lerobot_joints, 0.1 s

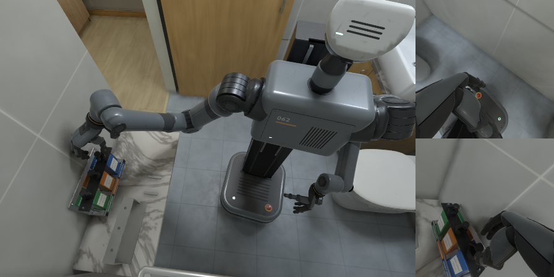R joints -5 31 54 120 23 -96 11, 317 -667 1029, 8 -8 -99, 66 -74 11, 39, tips 17 19 123, 26 75 124, 6 75 124, -13 40 67. L joints -55 15 -8 118 -151 50 -109, 195 138 662, 11 -76 -64, -26 -64 72, 96, tips 17 13 122, 29 -106 123, 6 -107 125, -18 -107 121. Torso joints 655. Base. Camera 510 -174 1700, -46 -15 -87, -28 96 -2
{"right_j1.pos": -5.0, "right_j2.pos": 31.0, "right_j3.pos": 54.3, "right_j4.pos": 120.2, "right_j5.pos": 23.2, "right_j6.pos": -95.7, "right_j7.pos": 10.7, "right_grip.pos": 40, "right_thumb_x.pos": 17.1, "right_thumb_y.pos": 19.2, "right_thumb_z.pos": 123.4, "right_index_x.pos": 26.1, "right_index_y.pos": 74.5, "right_index_z.pos": 124.3, "right_middle_x.pos": 5.6, "right_middle_y.pos": 74.6, "right_middle_z.pos": 124.3, "right_ring_x.pos": -13.1, "right_ring_y.pos": 40.4, "right_ring_z.pos": 67.3, "left_j1.pos": -55.3, "left_j2.pos": 15.4, "left_j3.pos": -7.9, "left_j4.pos": 117.8, "left_j5.pos": -151.2, "left_j6.pos": 49.8, "left_j7.pos": -108.9, "left_grip.pos": 100, "left_thumb_x.pos": 16.9, "left_thumb_y.pos": 12.6, "left_thumb_z.pos": 122.0, "left_index_x.pos": 29.1, "left_index_y.pos": -106.0, "left_index_z.pos": 123.5, "left_middle_x.pos": 5.6, "left_middle_y.pos": -106.9, "left_middle_z.pos": 124.6, "left_ring_x.pos": -18.0, "left_ring_y.pos": -107.0, "left_ring_z.pos": 121.0, "t1.pos": 655.0, "forward.pos": 0.0, "left.pos": 0.0, "turn_left.pos": 0.0}

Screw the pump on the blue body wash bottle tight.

{"right_j1.pos": -5.9, "right_j2.pos": 29.2, "right_j3.pos": 53.6, "right_j4.pos": 119.8, "right_j5.pos": 22.4, "right_j6.pos": -93.7, "right_j7.pos": 10.2, "right_grip.pos": 41, "right_thumb_x.pos": 17.1, "right_thumb_y.pos": 18.9, "right_thumb_z.pos": 123.5, "right_index_x.pos": 26.2, "right_index_y.pos": 74.1, "right_index_z.pos": 124.5, "right_middle_x.pos": 5.6, "right_middle_y.pos": 74.4, "right_middle_z.pos": 124.4, "right_ring_x.pos": -13.1, "right_ring_y.pos": 40.5, "right_ring_z.pos": 67.1, "left_j1.pos": -55.3, "left_j2.pos": 15.4, "left_j3.pos": -8.0, "left_j4.pos": 117.9, "left_j5.pos": -151.2, "left_j6.pos": 49.8, "left_j7.pos": -108.9, "left_grip.pos": 100, "left_thumb_x.pos": 16.8, "left_thumb_y.pos": 12.6, "left_thumb_z.pos": 122.0, "left_index_x.pos": 29.1, "left_index_y.pos": -105.9, "left_index_z.pos": 123.5, "left_middle_x.pos": 5.6, "left_middle_y.pos": -106.9, "left_middle_z.pos": 124.6, "left_ring_x.pos": -18.0, "left_ring_y.pos": -107.0, "left_ring_z.pos": 121.0, "t1.pos": 655.0, "forward.pos": 0.0, "left.pos": 0.0, "turn_left.pos": 0.0}
